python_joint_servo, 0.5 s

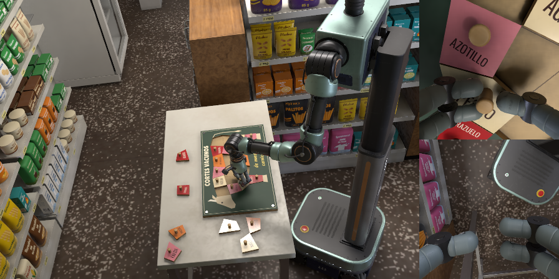R joints -35 3 122 5 -89 -119, 218 -237 898, -4 4 -100, -51 86 6, 18, tips 0 -18 129, 12 17 131, -12 17 130. L joints -6 20 86 20 -83 152, 366 370 840, -5 0 -100, 89 -45 -5, 11, tips 0 15 130, 12 -13 131, -12 -12 131. Torso joints 908. Base. Camera -312 1436 2375, 43 -57 -70, -86 -50 -12
right.servo_j([-0.605, 0.054, 2.127, 0.089, -1.559, -2.076])
right.gripper.move(0.018)
right.move_thumb(0.000, -0.018, 0.129)
right.move_index(0.012, 0.017, 0.131)
right.move_middle(-0.012, 0.017, 0.130)
left.servo_j([-0.098, 0.355, 1.494, 0.352, -1.448, 2.652])
left.gripper.move(0.011)
left.move_thumb(0.000, 0.015, 0.130)
left.move_index(0.012, -0.013, 0.131)
left.move_middle(-0.012, -0.012, 0.131)
torso.move(0.908)
base.move(0.000, 0.000, 0.000)

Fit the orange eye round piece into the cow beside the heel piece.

right.move_index(0.012, 0.017, 0.130)
left.servo_j([-0.108, 0.369, 1.537, 0.364, -1.479, 2.667])
left.gripper.move(0.017)
left.move_thumb(0.000, 0.018, 0.130)
left.move_index(0.012, -0.017, 0.131)
left.move_middle(-0.012, -0.017, 0.131)
